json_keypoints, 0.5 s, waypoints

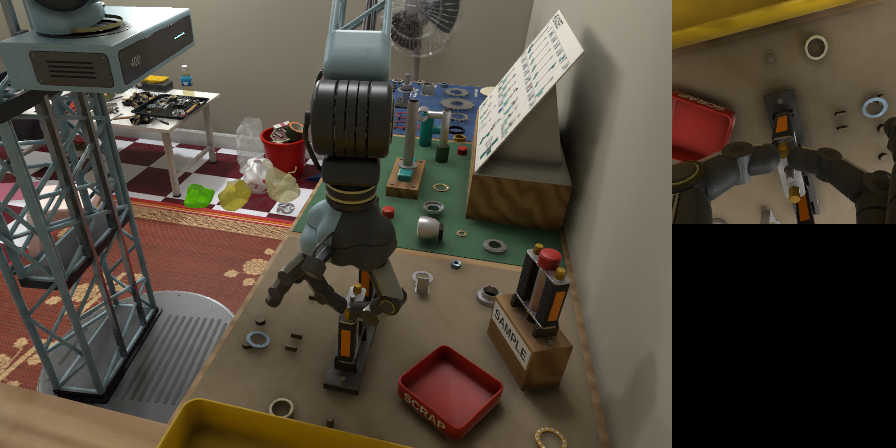R 591 -396 884, 0 0 -100, -91 40 0, 6, tips 0 -16 158, 30 105 172, 0 13 160, -30 106 172. Base. Camera 634 -916 1359, -10 84 -54, 99 12 0
{"arm": {"points": [591.2, -396.5, 1003.6, 602.8, -401.4, 883.6, 579.2, -391.0, 883.6], "thumb": [0.0, -16.0, 157.9], "index": [30.3, 104.5, 171.7], "middle": [0.0, 13.1, 160.3], "ring": [-30.3, 105.8, 171.6]}, "base": [0.0, 0.0, 0.000]}

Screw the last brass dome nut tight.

{"arm": {"points": [591.3, -395.8, 1003.2, 595.4, -404.7, 883.1, 587.5, -386.4, 883.2], "thumb": [0.0, -11.5, 155.2], "index": [30.3, 98.1, 175.3], "middle": [0.0, 5.3, 156.4], "ring": [-30.3, 103.7, 172.5]}, "base": [0.1, 0.0, 0.000]}
